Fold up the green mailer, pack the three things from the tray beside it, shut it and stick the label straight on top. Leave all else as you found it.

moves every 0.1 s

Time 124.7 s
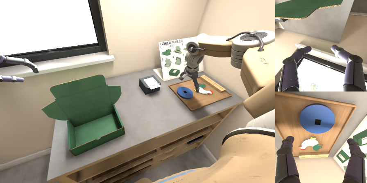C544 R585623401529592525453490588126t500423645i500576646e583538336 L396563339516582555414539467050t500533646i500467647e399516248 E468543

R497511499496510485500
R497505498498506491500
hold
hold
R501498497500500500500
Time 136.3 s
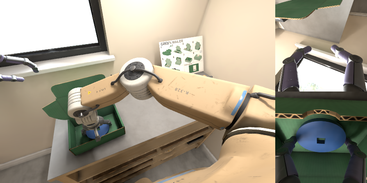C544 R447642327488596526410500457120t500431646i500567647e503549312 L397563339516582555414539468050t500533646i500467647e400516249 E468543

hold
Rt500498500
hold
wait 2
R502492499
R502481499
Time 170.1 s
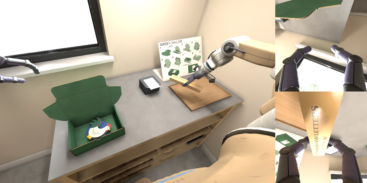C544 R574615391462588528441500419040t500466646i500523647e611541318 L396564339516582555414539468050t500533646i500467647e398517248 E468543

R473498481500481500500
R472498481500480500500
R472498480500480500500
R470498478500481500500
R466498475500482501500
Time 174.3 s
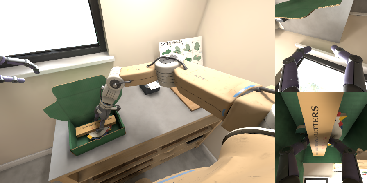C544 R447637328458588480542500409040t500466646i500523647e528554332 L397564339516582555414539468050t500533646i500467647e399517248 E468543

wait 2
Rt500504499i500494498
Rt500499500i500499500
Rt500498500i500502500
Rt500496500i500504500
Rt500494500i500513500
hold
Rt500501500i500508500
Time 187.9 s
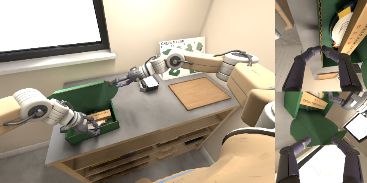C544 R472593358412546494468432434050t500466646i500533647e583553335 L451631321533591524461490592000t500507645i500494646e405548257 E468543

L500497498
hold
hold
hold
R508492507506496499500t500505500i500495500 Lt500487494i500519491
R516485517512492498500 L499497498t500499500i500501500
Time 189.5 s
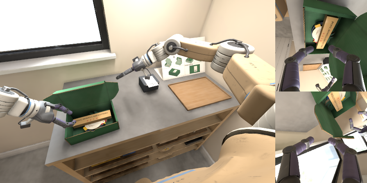C544 R477590375416555495479459411035t500474646i500525646e577545338 L424606323532586540439486578037t500526646i500474646e386537242 E468543

L453469510506484495500
L452469510506485495500
L452472512508487495500
L452477515510490496500
L453487519514495497500
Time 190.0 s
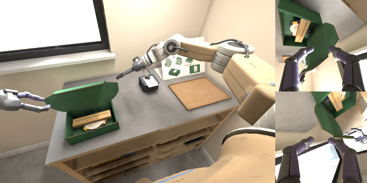C544 R477590375416555495478459411035t500474646i500525646e577545338 L399592331528576559421484558037t500526646i500474646e380535234 E468543

L456494521517499499500
L471498513512500500500
L490499503
hold
hold
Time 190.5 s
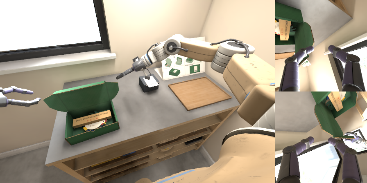C544 R477590374416555495478459411035t500474646i500525646e578545338 L386590337528566570420476555037t500526646i500474646e379539232 E468543

hold
hold
L502500498
hold
hold
hold
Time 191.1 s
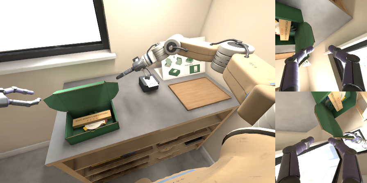C544 R477590375416555495478459411035t500474646i500525646e577545338 L386590337528566570420476555037t500526646i500474646e378539232 E468543

R494508494503501495500t500505500i500495500 L507508500498498499500t500495500i500504500
R488516491505501490500 L514517503496495498500
R486520489506502487500t500505500i500495500 L517522504495494498500i500504500
R486519490507502487500t500505500i500495500 L516520504495494498500t500496500i500504500
R486519489507502487500t500505500i500495500 L516521503495494498500t500496500i500504500
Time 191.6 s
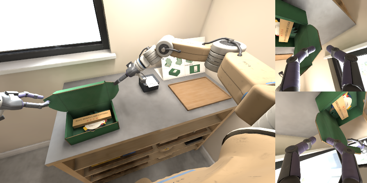C544 R472599371426568502471471409024t500480646i500520646e571544339 L393599339525570567415482550027t500521646i500478646e381543236 E468543

R487518489506501488500t500505500i500495500 L515519503496494499500t500496500i500504500
R492510492504501493500t500505500i500495500 L510512501497496499500t500496500i500504500
Rt500505500i500495500 Lt500496500i500504500
R501499498t500505500i500495500 L501498498500500500500t500496500i500504500
Rt500505500i500495500 Lt500496500i500504500
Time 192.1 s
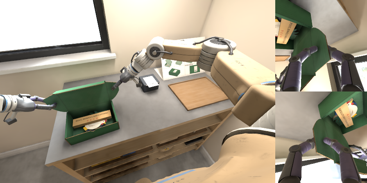C544 R468605369434575508466480408009t500487646i500513647e565544340 L396605340522572566412485545014t500515646i500484646e383545239 E468543

Rt500501500i500495500 Lt500495500i500504500
Rt500503498i500495498 Lt500495500i500504500
Rt500509496i500487494 Lt500501500i500504500
R500499497500501499500t500515493i500480490 L502499498t500496498i500507497
R501498491502506494500t500515493i500479489 L504499494500499499500t500490495i500515493
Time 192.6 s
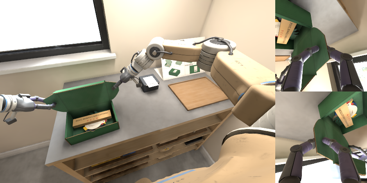C544 R468605369435575508466480408003t500490646i500510646e565544340 L397605340522572566412485546007t500511646i500488646e383545239 E468543

R501498484504511491500t500514493i500479489 L507499489500498497500t500485493i500520490
R499499479506514491500e484489501 L510499486499495496500i500518491
R497499477507516493500 L514499485498492495500i500518491
R494500477508517496500t500514493i500482491 L518499488497489495500t500488494i500517492e498501497
R491501478509516499500 L521500491497486496500t500487494e501501501
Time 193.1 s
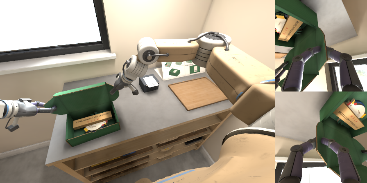C544 R469605360450581531442495419000t500491645i500506644e558539340 L402605335519573566407493535000t500508644i500493644e380547234 E468543

R490501481509515501500 L521501493498484497500i500514493e503503504
R489502483507513503500 L521501496499483497500
R490502486502511506500 L518502497499484493500
R492503488498508509500 L516503499500486489500
R493506487498506512500 L516506497503488489500
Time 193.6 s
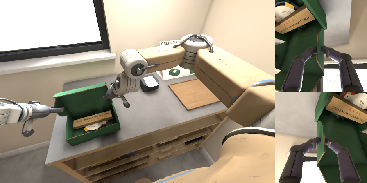C544 R464606354453574548426496433000t500492645i500506645e546541339 L409606333507573568400504507000t500507644i500492645e381549235 E468543

R496509486501504512500 L514509494506491491500
R500513484506500510500 L511513489510496496500t500490496i500516492
R503516483510496508500 L508516486513501501500
R505517486512492503500 L505517486512506506500i500518491
R506516489513490498500e512504501 L503516489509509510500
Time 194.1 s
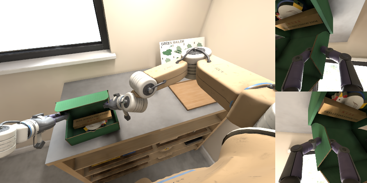C544 R464612347441559555428493431000t500493644i500508646e551551340 L413612328506559580400507503000t500505643i500491645e377561225 E468543

R506514491514489495500t500511496i500481490 L502514491507511513500
R506511493513489495500 L501512492506511513500
R504507496508492496500 L502508494504508509500
hold
hold
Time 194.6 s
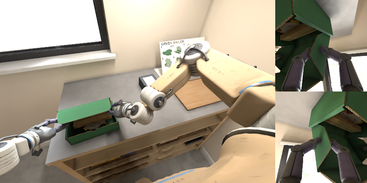C544 R467617345438553557438511422000t500493644i500508646e551547340 L413616324508553584402489516000t500506643i500491646e376565220 E468543

hold
Lt500496498i500510495
Lt500499500i500501500
Lt500502500i500498500
Lt500504500i500496500
Lt500512501i500489500
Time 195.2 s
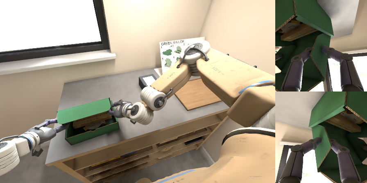C544 R467617345438553557438510422000t500493644i500508646e551547340 L414617324508554584402489516006t500510644i500488646e376565219 E468543

Ri500480489 L501500500t500526501i500477500
Lt500537500i500474500
Lt500528500
Lt500509500i500490500
Lt500497501
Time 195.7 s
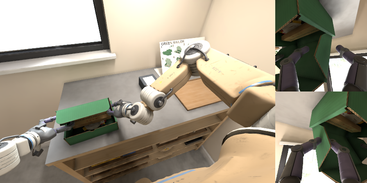C544 R466617345437553557438510422000t500493644i500508646e551547340 L414617324508554584402489517067t500545645i500461646e376565219 E468543

L501495496
L502489490501499500500
L503484482
L501482476
L494481473503500500500
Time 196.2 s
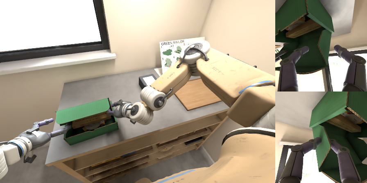C544 R466617344437553557438510422000t500493644i500508646e551547340 L414610316508552585402489516064t500541646i500461646e373562214 E468543

L484481472507500499500
Rt500509496i500479488 L482481479504502500500
L490482493495507502500
L497483503487510503500e496466518
L499483506483510503500e499461528
